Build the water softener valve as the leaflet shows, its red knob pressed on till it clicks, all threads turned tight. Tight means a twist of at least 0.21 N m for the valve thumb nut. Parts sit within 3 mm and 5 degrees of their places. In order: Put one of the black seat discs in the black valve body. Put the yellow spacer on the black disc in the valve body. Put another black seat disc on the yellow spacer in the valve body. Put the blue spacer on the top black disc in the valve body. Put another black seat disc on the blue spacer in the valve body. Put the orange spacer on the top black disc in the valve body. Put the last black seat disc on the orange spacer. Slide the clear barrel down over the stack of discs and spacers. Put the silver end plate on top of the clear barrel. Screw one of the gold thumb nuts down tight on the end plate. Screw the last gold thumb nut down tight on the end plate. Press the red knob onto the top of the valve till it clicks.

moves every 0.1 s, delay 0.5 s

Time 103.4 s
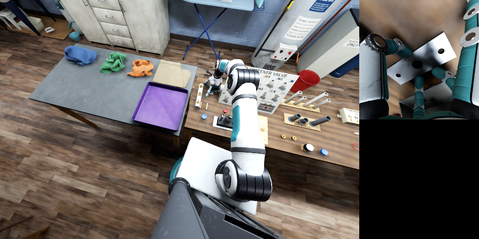C567 R570717415498600501595502470049t500467636i599468640m519526636r480526636l401468640e562597330

Ri495502503m498498499l502501501
Ri494502503l503501502
hold
hold
R500497499
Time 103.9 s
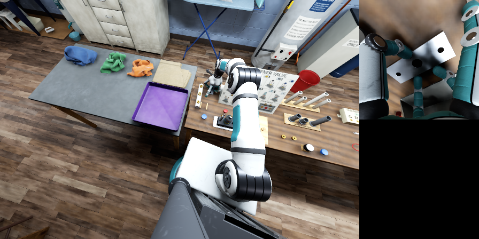C567 R570716414499600501595502470050t500468635i596469641m521526635r479526636l407469643e562596329

hold
hold
hold
R500496498
R500493498
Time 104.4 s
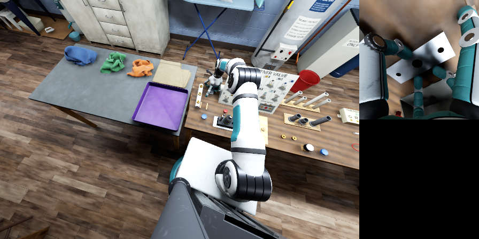C567 R570716414499600501595502470049t500468634i590471644m520526635r479526635l409470644e562596329

R500491499
R501492499
R501495499
hold
R500498498
hold
